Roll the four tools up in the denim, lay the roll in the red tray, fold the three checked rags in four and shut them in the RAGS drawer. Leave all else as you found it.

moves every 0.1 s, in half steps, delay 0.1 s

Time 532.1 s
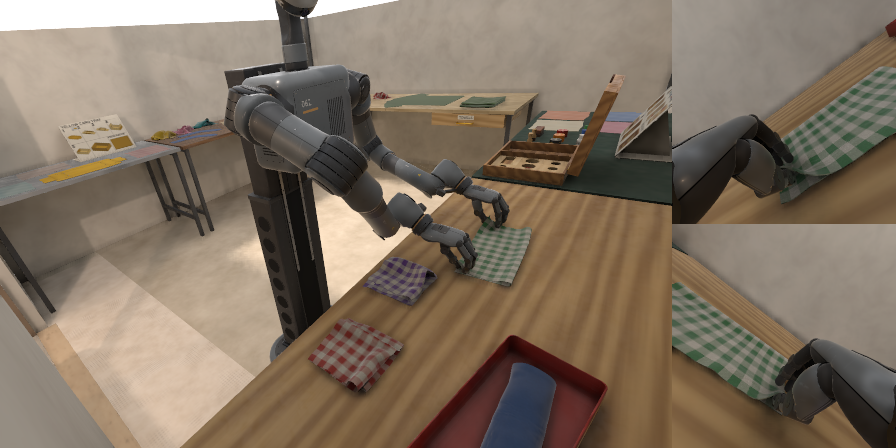C528 R569639435529594481575465443018t517530623i525565625m506565625r486564621e494550400 L610639486526594476425535556017t516469624i525436626m506434625r486436621e521593579

R496500502513500519500t500497500i500502499 L496500502517500517500t500504500i500498499
R496500505512500520500i500499500m500499500r500503500 L495500503514500517500
R495502503510500519500 L495502503514500517500r500499500
R496500505511500517500 L495502503516500516500t500499500
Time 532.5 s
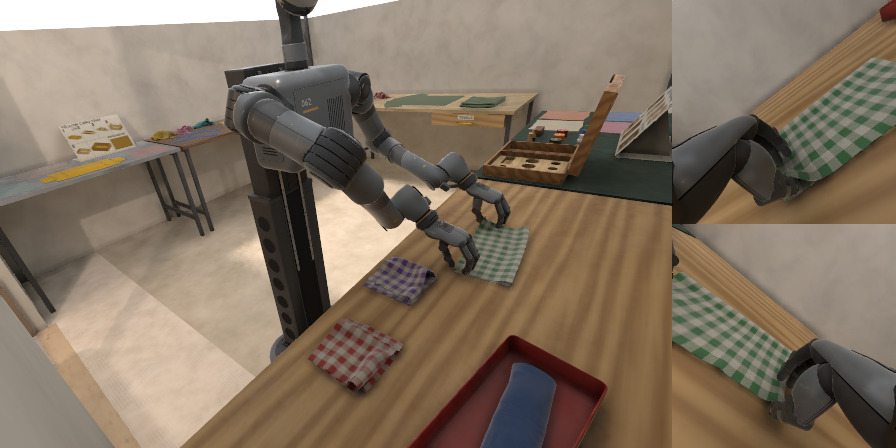C528 R568639436515598489578481441029t517524623i526570624m506569624r485569621e494546398 L608639487514598487422519559029t517476624i526431625m506431625r485431621e531588581

R497500503511500515500 L496500502512500513500
R499502502507500511500 L497502500508500509500e528486500
R497502500503500505500 L499502502503500505500
hold
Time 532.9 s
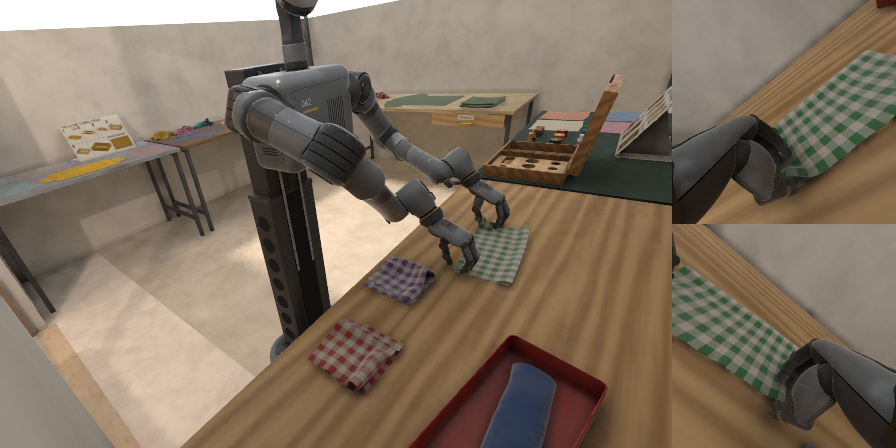C528 R567639437506600496580493440029t517524623i526569625m506569624r485569621e493544397 L607639488506600495421507560028t517475624i526431625m506431625r485431621e538584581

L500500500
R500502500
hold
hold
R497502500 L497502503
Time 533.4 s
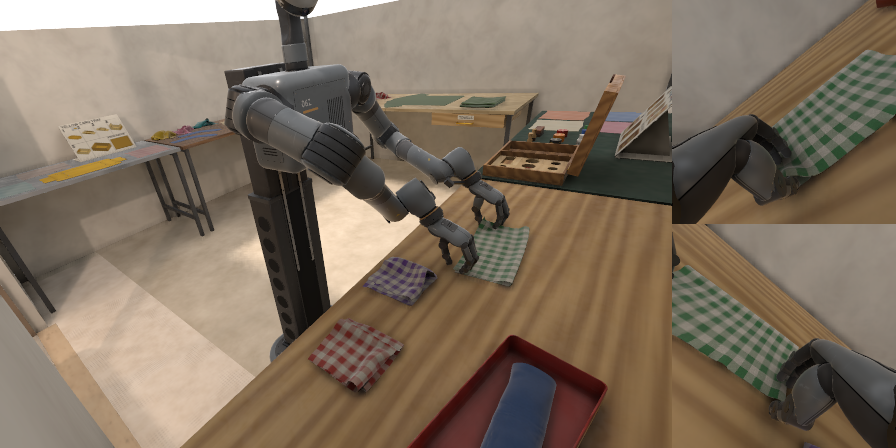C528 R567639437506600496580493440029t517524623i526569625m506569624r485569621e493544397 L607639488505600495420507560028t517475624i526431625m506431625r485431621e539584582

R493502502e504492501 L492502506
R489500507e504492501 L485500511
R488498508e500498500 L481500516
R489498507 L483500517
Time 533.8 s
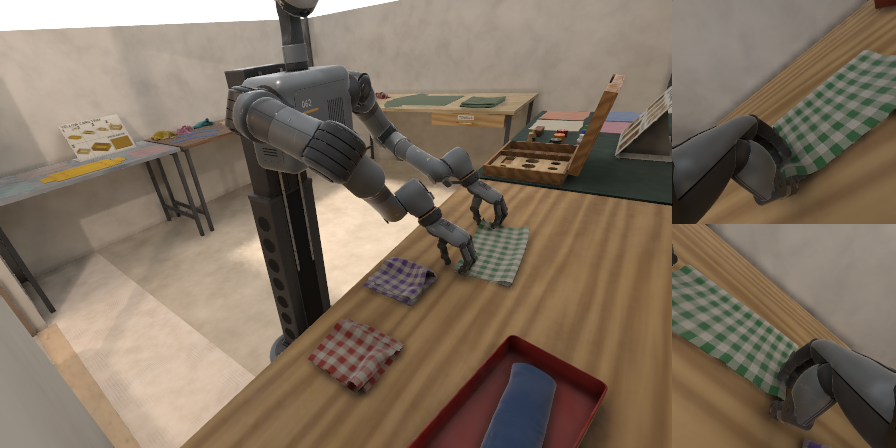C528 R565639438506600496580493440029t517524623i526569625m506569624r485569621e494543397 L606639489505600495420507560028t517475624i526431625m506431625r485431621e538584583

R493496505 L483498517
R496482505499494502500 L485486521
R502464504499488502500 L488468527500500497500
R503450505500478500500 L493448533498500496500
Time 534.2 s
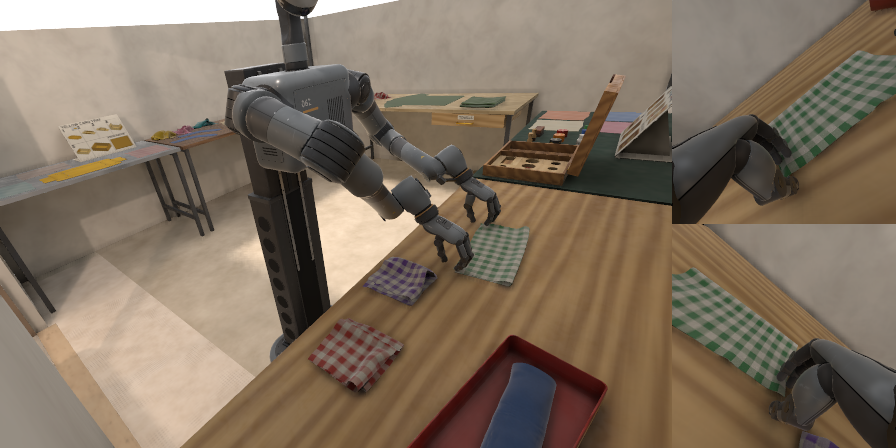C528 R564637439506600496581493441029t517524623i526569625m506569624r485569621e493542396 L602637493505600495420507560028t517475624i526431625m506431625r485431621e534581587

R505444507500470500500e487446481 L499438538497500497500
R506460508500468500500e492452488 L503446537497500497500
R512480507500468500500 L506462534498498496500
R519492508502468501500 L507472532498498496500
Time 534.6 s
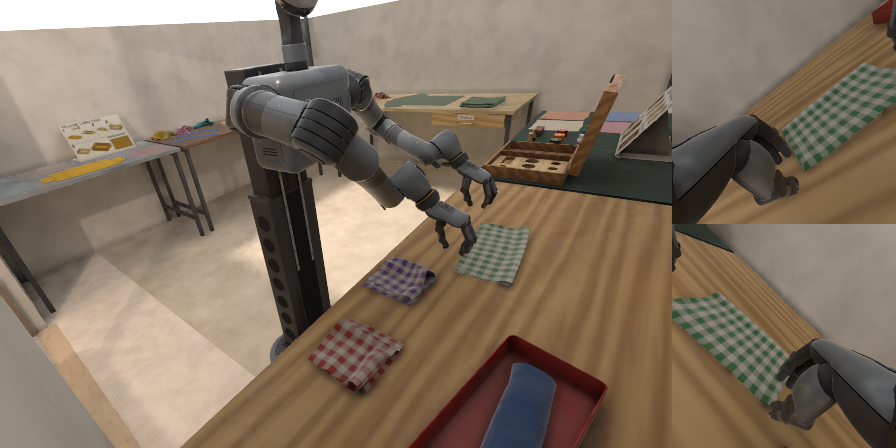C528 R565626440506600497590493458029t517524623i526569625m506569624r485569621e491532392 L602625501508599493421511560028t517475624i526431625m506431625r485431621e532573595

R523492507502466501500 L508476531497498497500
R525494508502466501500 L511478530498496499500
R529494509502464501500 L511480530500496497500
R533496510502464501500e512480510 L513480532500496497500
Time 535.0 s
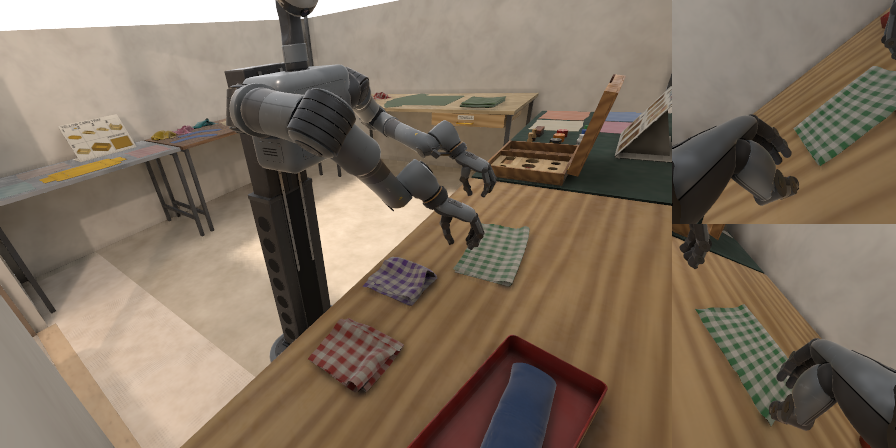C528 R570624442506600499598494482029t517524623i526569625m506569624r485569621e490529392 L603619507510599492420513558028t517475624i526431625m506431625r485431621e529568600

R533498510499464502500 L513482532498494496500
R533500510499464502500 L513484532497494497500
R533500510502464501500 L511486533498494499500
R533500510502464501500 L511484533500496497500
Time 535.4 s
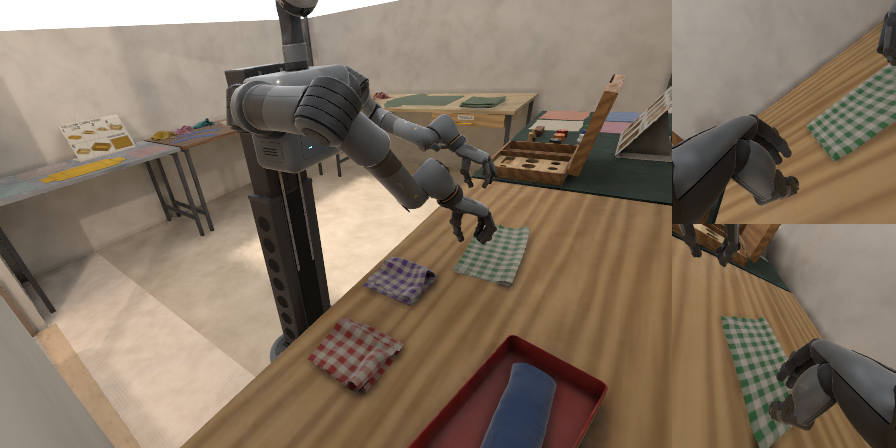C528 R577623444504600500599496509029t517524623i526569625m506569624r485569621e493525395 L606614514513599491418516555028t517475624i526431625m506431625r485431621e525565603

R531500510500464500500 L513484532500496497500
R529502512499464502500 L511486533498494499500
R528506513499466502500 L511486533498494499500
R530506515500466500500 L511486533500496497500
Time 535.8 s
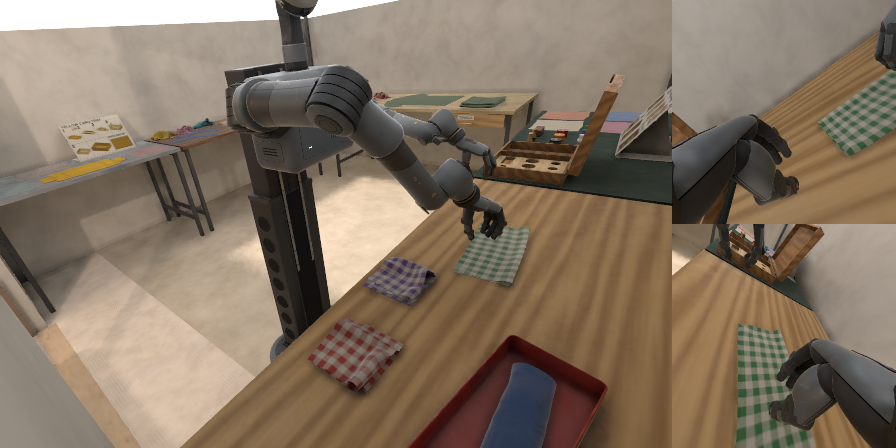C528 R584623447503600501593497536029t517524623i526569625m506569624r485569621e499522400 L609610521515598490416518552028t517475624i526431625m506431625r485431621e522561606

R530510515500466500500 L513486534500496497500
R531512513500466500500 L513486534498494499500
R530514515499464502500 L513488534498494499500
R530516515499464502500 L513490534501494498500
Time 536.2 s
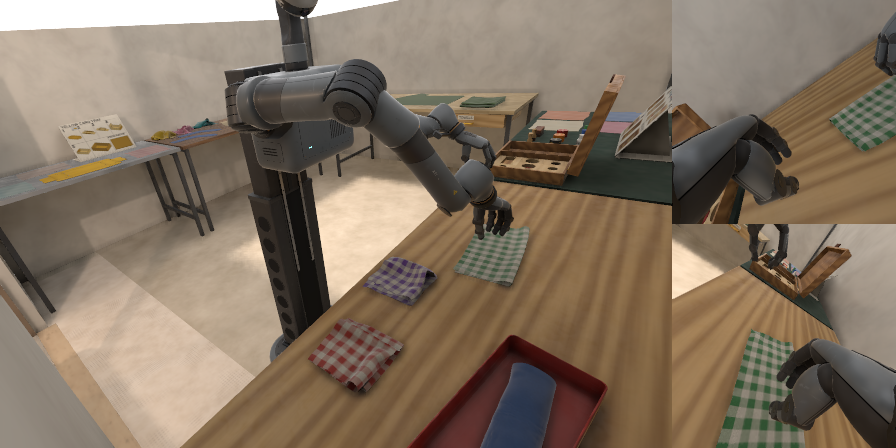C528 R590624450502600501581497559029t517524623i526569625m506569624r485569621e506521410 L612607528517598490415519549028t517475624i526431625m506431625r485431621e518558608

R530514515500466500500e525542542 L513490534501494498500
R524514512500474500500e514544530 L511492527
R516512509500482500500e512538523 L507494519498498499500
R508506506500490500500e504522511
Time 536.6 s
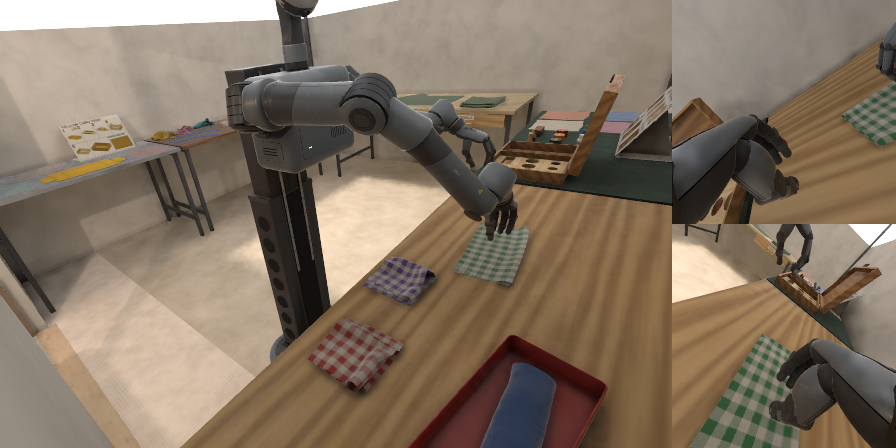C528 R597627453501600501564499577029t517524623i526569625m506569624r485569621e512529420 L614604535518598490413520545028t517475624i526431625m506431625r485431621e516555609

Re503508503
L500502500
hold
hold
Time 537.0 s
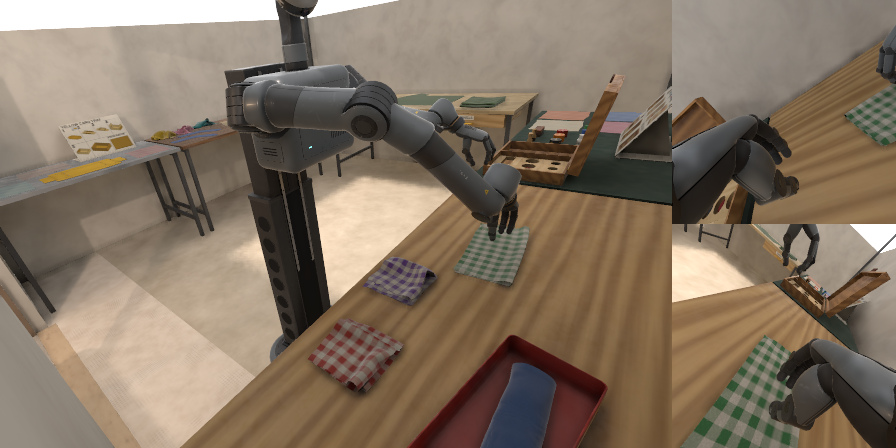C528 R598628454501600501560499580029t517524623i526569625m506569624r485569621e513532421 L615604536518598490413521545028t517475624i526431625m506431625r485431621e515555609

hold
R500508500t500494500i501506500m500506500r499506500
R500514500500498500500t500488500i501512500m500512500r499512500
R502518501t500484500i501516500m500516500r499514500
R503522500500496500500t500485500i501515500m500515500r499515500e497532503
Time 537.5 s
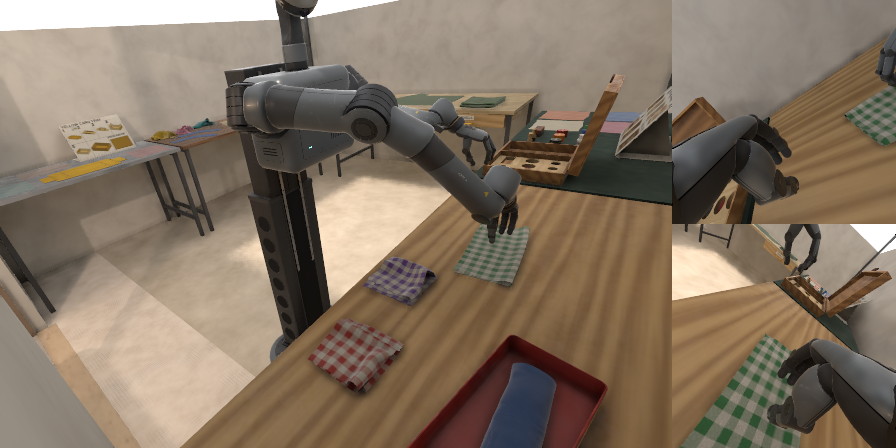C528 R598629454501600501560499580045t517516623i526578625m506578624r485578621e513533421 L615604536518598490413521545028t517475624i526431625m506431625r485431621e515555609

R502524501t500490500e496536502
R500524500500498500500e497532503
R500522500e499528504
R500522500500498500500e498528506
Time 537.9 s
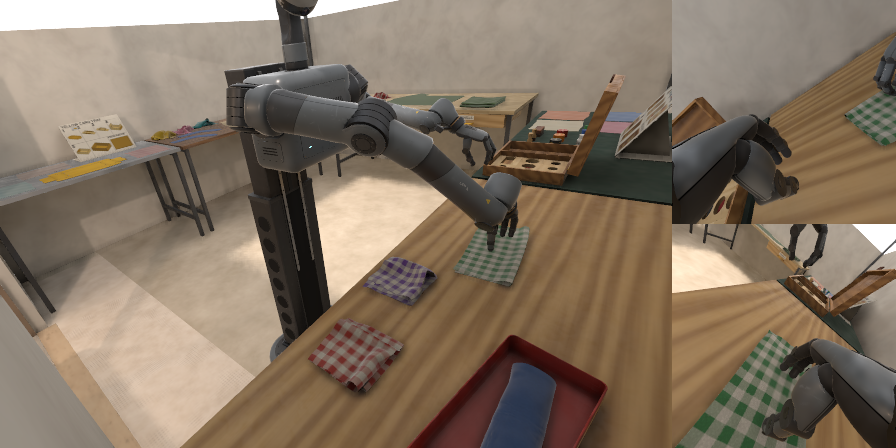C528 R598634454501600501558499581069t517504623i527590625m506589624r484590621e512540422 L615604536518598490413521545028t517475624i526431625m506431625r485431621e515555609

R500520500e498526506
R500520500e496524505
R500518500e496524505
R500518500
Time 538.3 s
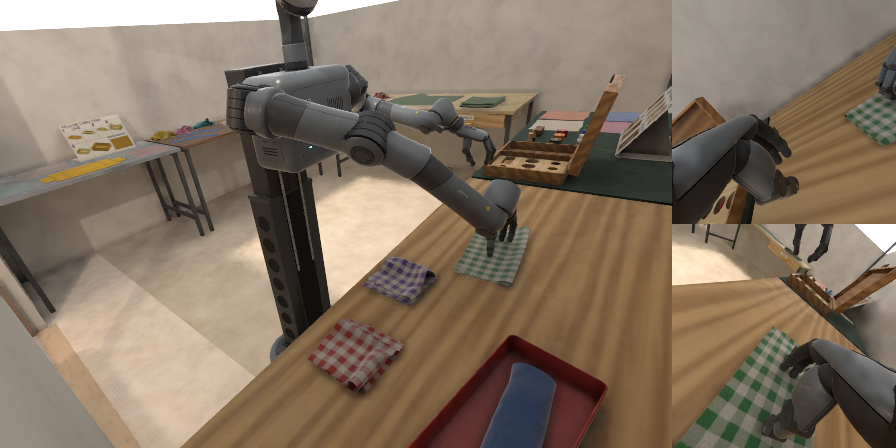C528 R598638454501600501558499582070t517504623i527590625m506590624r484590621e511545424 L615604536518598490413521545028t517475624i526431625m506431625r485431621e515555609

R500516500
R500516500
R500514500
R500510500e494518500
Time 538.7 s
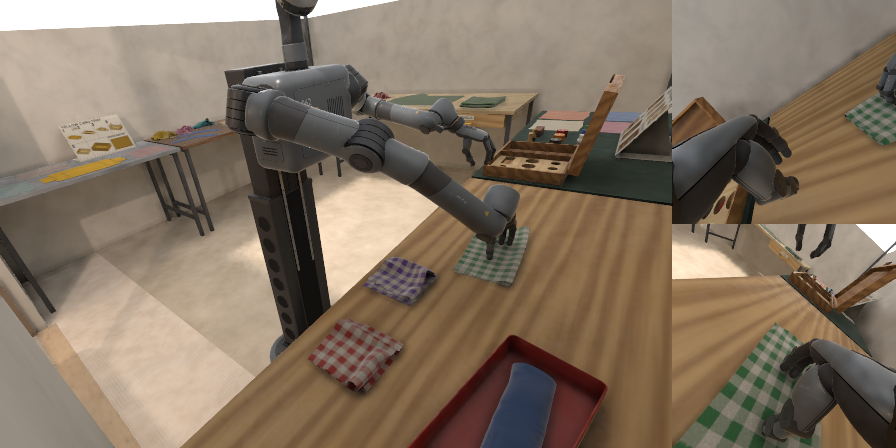C528 R598641454501600501558499582070t517503623i527590625m506590624r484590621e511550425 L615604536518598490413521545028t517475624i526431625m506431625r485431621e515555609

Re496516499
hold
Rm500501500
R498510499
Rt500505500i500497500m500497500r500498500
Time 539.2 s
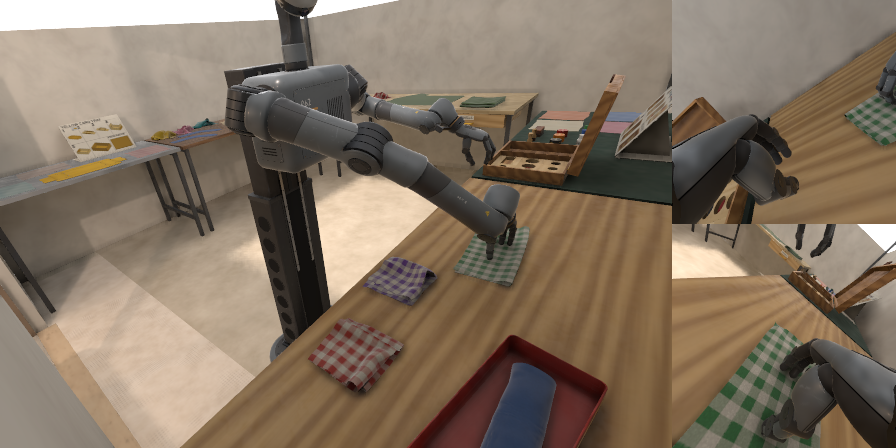C528 R598641454501600501558499582070t517503623i527590625m506590624r484590621e510551425 L615604536518598490413521545028t517475624i526431625m506431625r485431621e515555609

Rt500510500i499492500m500491500r501492500
Rt500513500i499488500m500488500r501489500
Rt500514500i499488500m500488500r501489500
Rt500513500i499488500m500489500r501488500
Rt500511500i500495500m500495500r500495500
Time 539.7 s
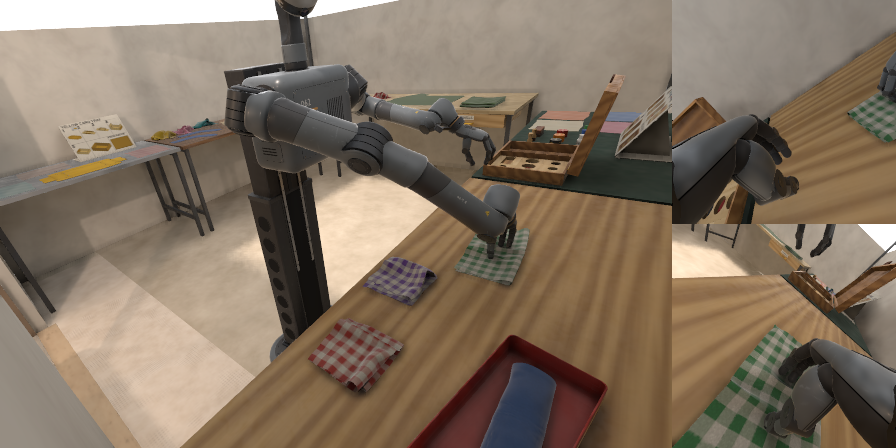C528 R598641454501600501558499582052t517511623i526579625m506579624r485579621e510551425 L615604536518598490413521545028t517475624i526431625m506431625r485431621e515555609

Rt500509500i500495500m500496500r500495500
Rt501502500m500499500r500494500
Rt501506499i500494499m500498500r501494500
Rt501509499i499493499m500497500r500495500
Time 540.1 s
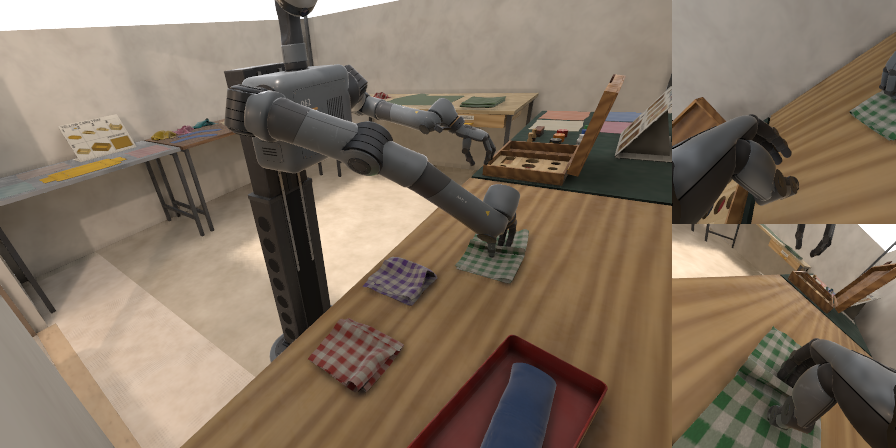C528 R598641454501600501558499582038t516518624i526572625m506572624r485571621e510551425 L615604536518598490413521545028t517475624i526431625m506431625r485431621e515555609

Rm500497500r500497500
Rt501507499i500496499m500497499r500497500
Rt501506500i500496500m500496500r500496500e494514500
Rt501503500i500498500m500497500
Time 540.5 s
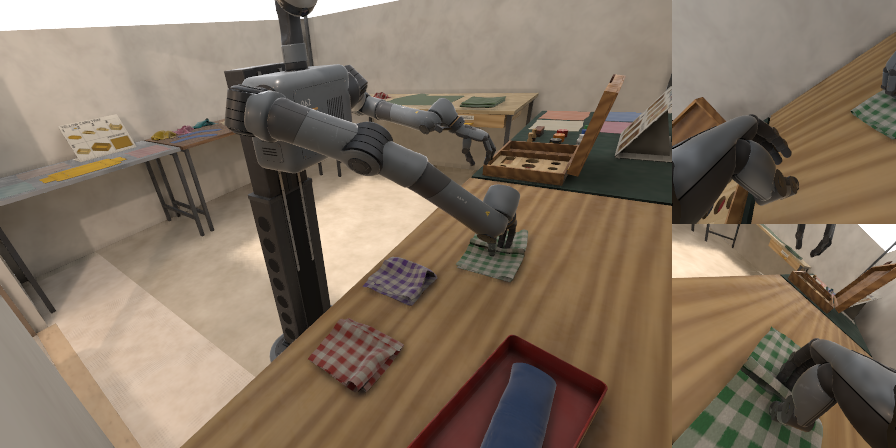C528 R598641454501600501558499582027t517524623i525566624m506569624r486566621e510551425 L615604536518598490413521545028t517475624i526431625m506431625r485431621e515555609

Rt500501500
Ri500499500m500498500r500497500
Rt500499500e496512499
Rt500499501i500500501
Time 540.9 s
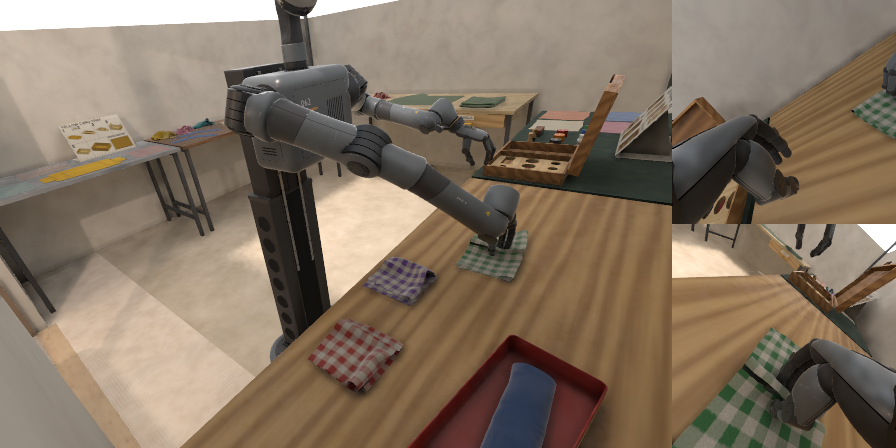C528 R598641454501600501558499582023t517526623i525564624m506566624r486562621e510552425 L615604536518598490413521545028t517475624i526431625m506431625r485431621e515555609

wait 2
Ri500499500r500498500
R499510502m500499501
hold
Rt500501500
Rm500499500r500499500
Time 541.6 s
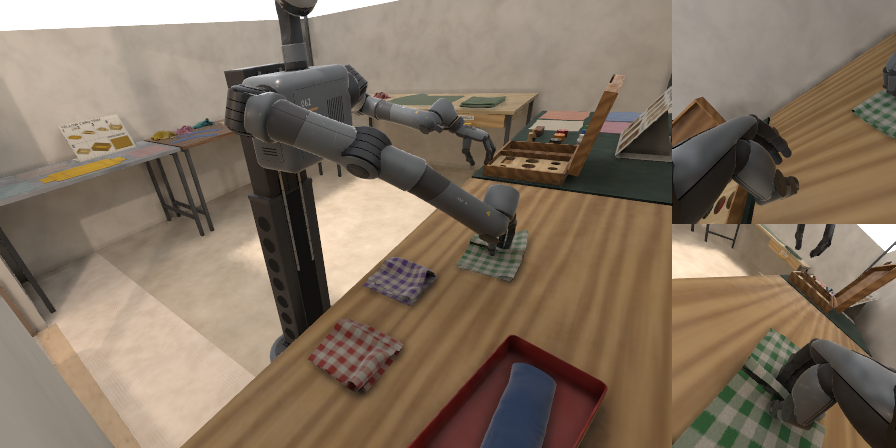C528 R598641454501600501558499582022t517525623i525563624m506564625r486558621e509553425 L615604537518598490413521545028t517475624i526431625m506431625r485431621e515555609

hold
Rm500499500
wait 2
Rt501507499i500496499m500498499r500499500
Rt502516497i499492498m500495499
Rt502524493i499487496m500493498
Rt502522493i499488496m500493498r500499500
Rt502517494i499489496m500494498r500498500
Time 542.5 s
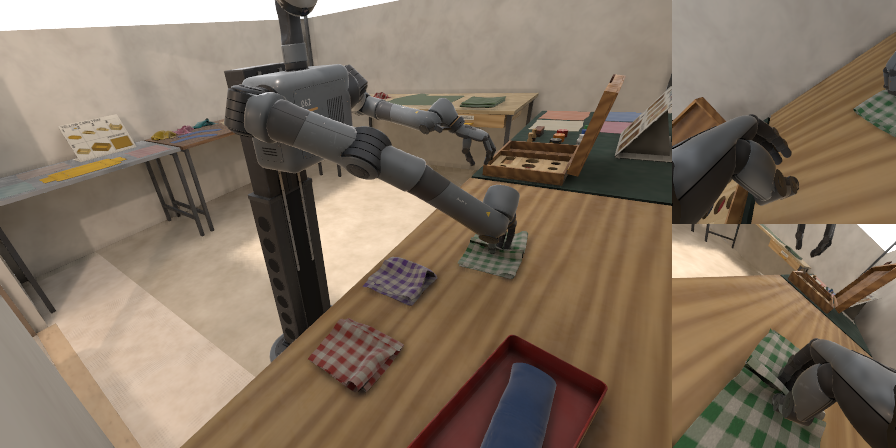C528 R598641454501600501558499582005t518537621i524557623m506560624r487557621e509553425 L615604536518598490413521545028t517475624i526431625m506431625r485431621e515555609

R498506499i499489496m500494498r500497499
Rt502517493i499488496m500494498r500497499
Rt502518493i499487495m500493498r500497500
Ri499486495r500497500
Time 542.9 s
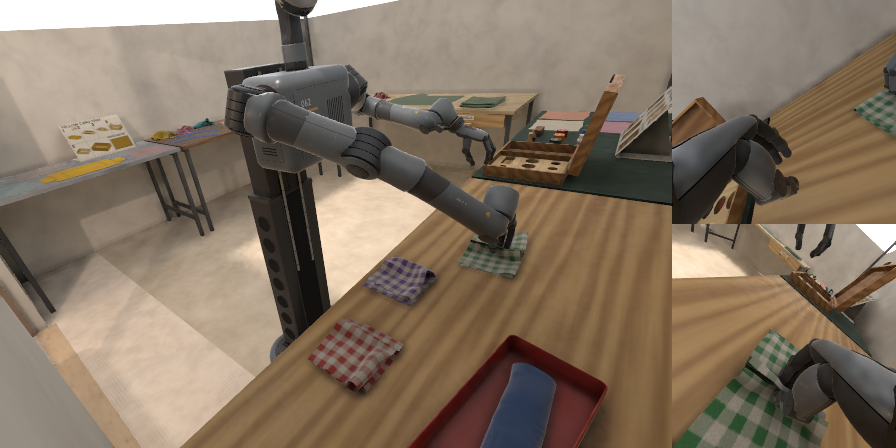C528 R598641454501600501558499582003t517538621i524557624m506557623r487555621e509553425 L615604536518598490413521545028t517475624i526431625m506431625r485431621e515555609

Rt502519493
R498506499i499486495m500493498r500497499
Rt502520492
Ri499485494m500493497r500497500
Rt502521492m500492497
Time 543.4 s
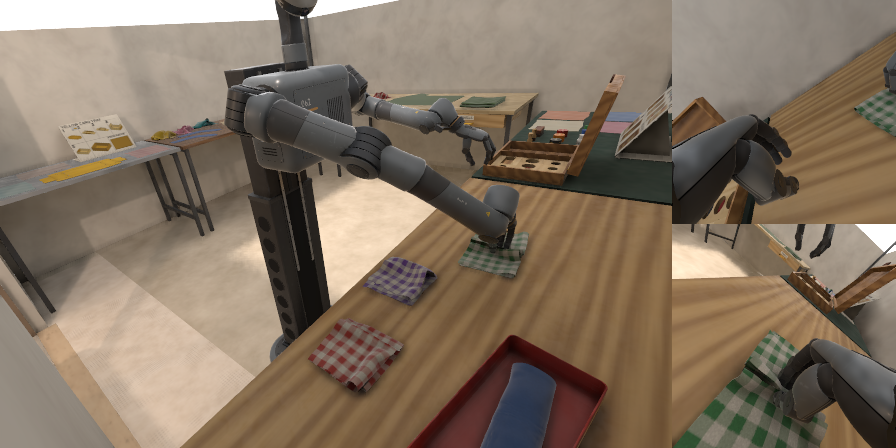C528 R598641454501600501558499582003t517537622i524556624m506556624r487553621e509553425 L615604537518598490413521545028t517475624i526431625m506431625r485431621e515555609

hold
Ri499485494
R498504499t502522491i499484494r500497499
R498500499
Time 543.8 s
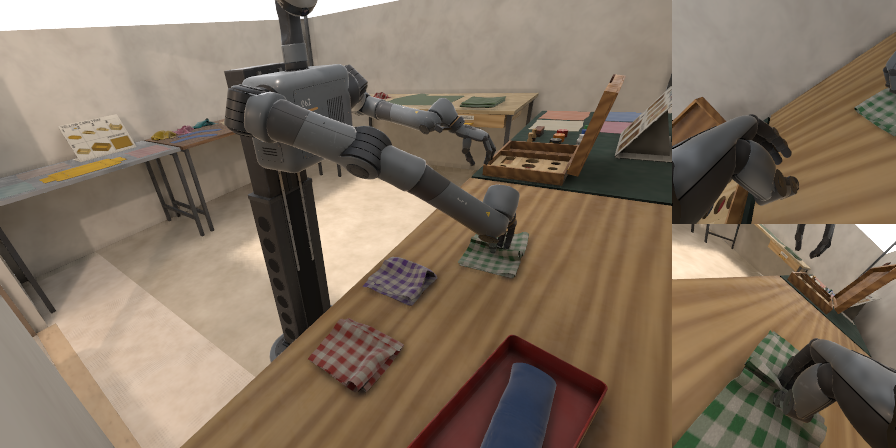C528 R598641454501600501558499582002t517537622i524556624m506555624r487552622e509553425 L615604537518598490413521545028t517475624i526431625m506431625r485431621e515555609

R500492500
R500482500t503523491m500492497
R500474500
R500470500i499484493r500498499
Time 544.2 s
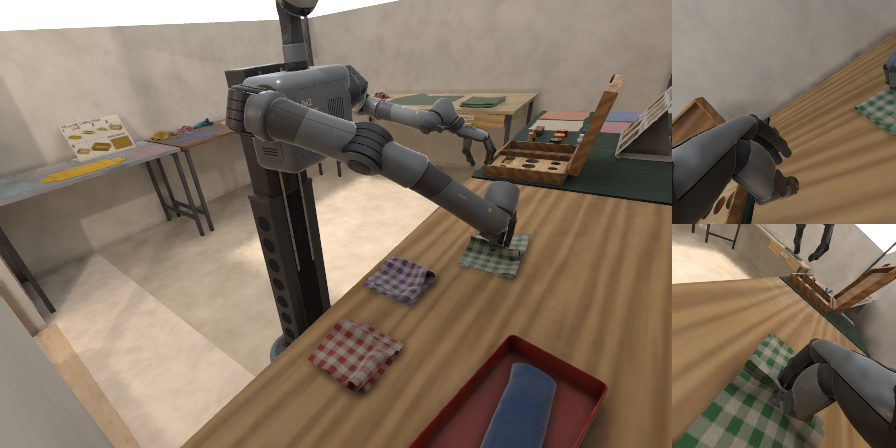C528 R598638454501600501558499582002t517536623i524555625m506555625r487551622e510550423 L615604536518598490413521545028t517475624i526431625m506431625r485431621e515555609

R499470502t503524490i499483493m500491496r500497499
R498468499
R497460500
R496452499
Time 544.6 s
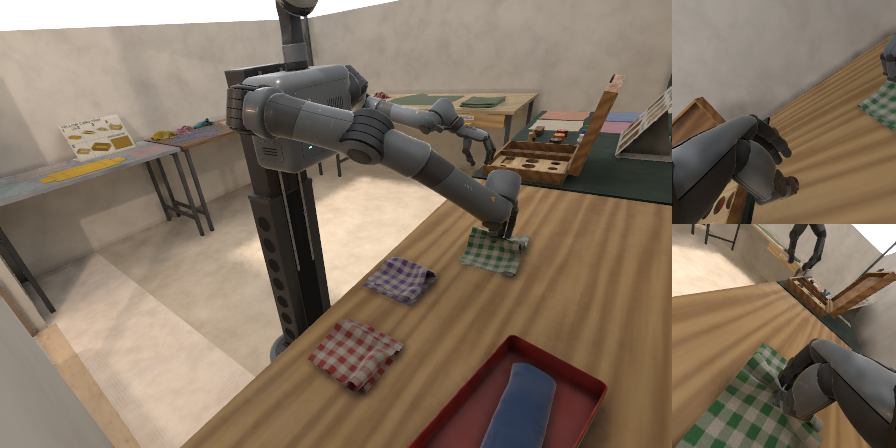C528 R598630454501600501558499582002t517536623i524555625m506554625r487550621e510543419 L615604536518598490413521545028t517475624i526431625m506431625r485431621e515555609

R493444499500502500500
R490440499
R486440498499502502500
R482442500500502503500
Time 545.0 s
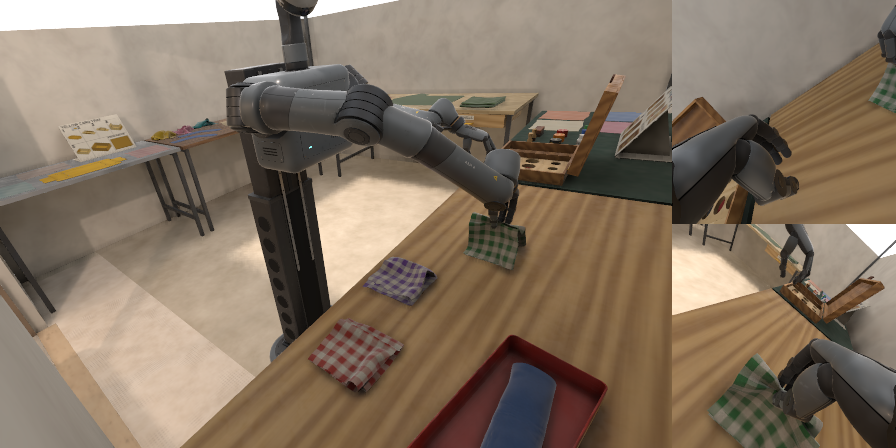C528 R597619454501600501559499581002t517536623i524555625m506554625r487549621e509532414 L615604536518598490413521545028t517475624i526431625m506431625r485431621e515555609

R482446500500502503500t503525490
R479452500500502500500
R473462501500502500500
R466472500500502500500m500491496
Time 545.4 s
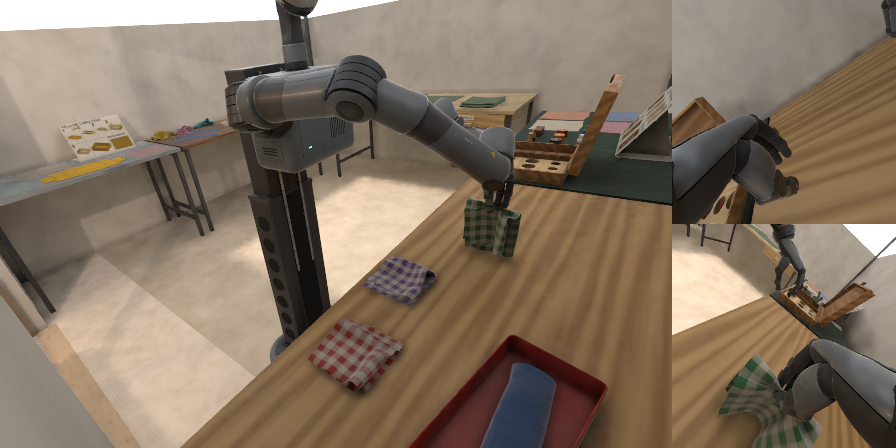C528 R592606454500600500560500580002t517536623i524555625m506554625r487549621e506519410 L615604536518598490413521545028t517475624i526431625m506431625r485431621e515555609

R452476501500504500500i499483493
R436478504
R425482505500502503500
R421486504500504503500i499482493
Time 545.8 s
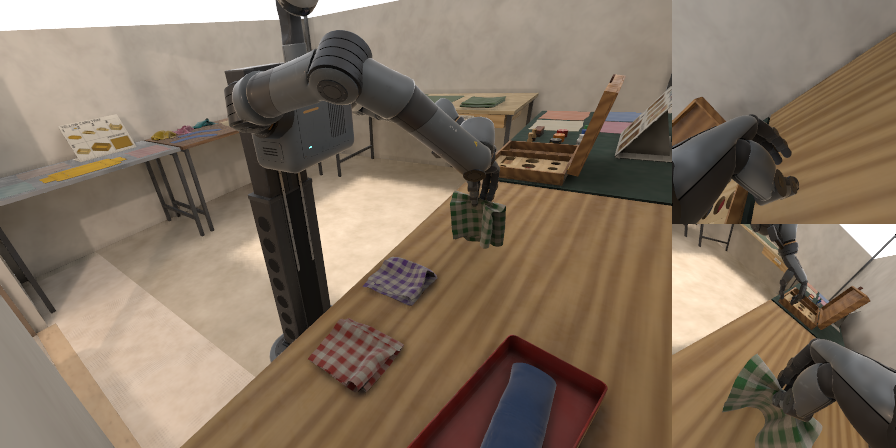C528 R580601454501600500562500578002t517536623i524555625m506554625r487549621e499510404 L615604536518598490413521545028t517475624i526431625m506431625r485431621e515555609

R425492502
R432498500
R439502498t503527489
R443504496497500503500m500491496
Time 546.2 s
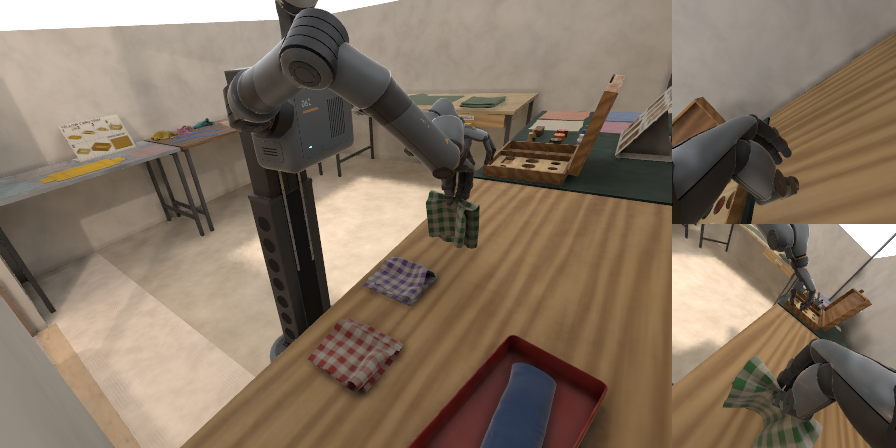C528 R565599455500600500563500577002t517536623i524554625m506554625r487549621e490502398 L615604536518598490413521545028t517475624i526431625m506431625r485431621e515555609

R444506495496500505500
R447506495496500505500m500490496
R458506494496500505500
R470506495i499482492
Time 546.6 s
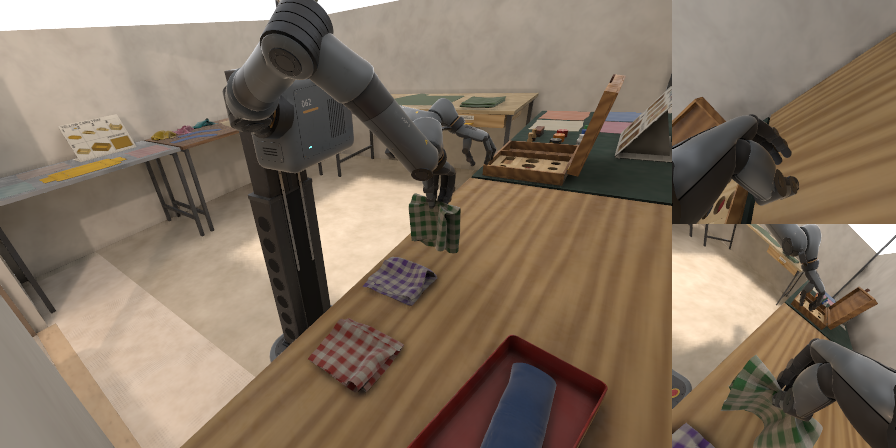C528 R553600454498600498564503577002t517536624i524554626m506553625r487549621e484497396 L615604536518598490413521545028t517475624i526431625m506431625r485431621e515555609

R484506497499500502500
hold
hold
hold
